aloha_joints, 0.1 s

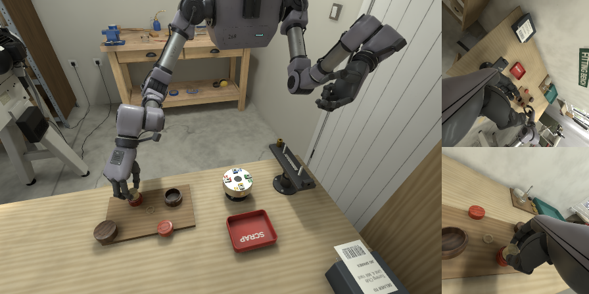R joints 13 34 91 16 -69 33, 541 -526 65, 5 1 -100, 86 -50 4, 21, tips 18 31 123, 22 68 126, 5 66 125, -12 43 56, -28 40 51. L joints 43 -8 103 49 -110 116, 592 18 352, 0 -100 0, -39 0 92, 37, tips 15 -21 125, 23 -72 126, 5 -73 125, -11 -40 66, -27 -38 59. Torso joints 657. Base. Camera 1016 -390 600, -73 22 -65, 28 96 2
[0.756, -0.147, 1.795, 0.856, -1.928, 2.031, 0.38, 0.015, -0.021, 0.125, 0.023, -0.072, 0.126, 0.005, -0.073, 0.125, -0.011, -0.040, 0.066, -0.027, -0.038, 0.059, 0.220, 0.596, 1.589, 0.273, -1.202, 0.571, 0.22, 0.018, 0.031, 0.123, 0.022, 0.068, 0.126, 0.005, 0.066, 0.125, -0.012, 0.043, 0.056, -0.028, 0.040, 0.051, 0.657, 0.000, 0.000, 0.000]

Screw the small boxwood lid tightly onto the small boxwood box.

[0.756, -0.147, 1.795, 0.856, -1.929, 2.031, 0.38, 0.015, -0.021, 0.125, 0.022, -0.073, 0.126, 0.005, -0.073, 0.125, -0.012, -0.041, 0.065, -0.027, -0.038, 0.059, 0.219, 0.590, 1.582, 0.267, -1.195, 0.569, 0.06, 0.020, 0.058, 0.112, 0.021, 0.051, 0.121, 0.005, 0.053, 0.120, -0.012, 0.043, 0.056, -0.028, 0.040, 0.051, 0.657, 0.000, 0.000, 0.000]
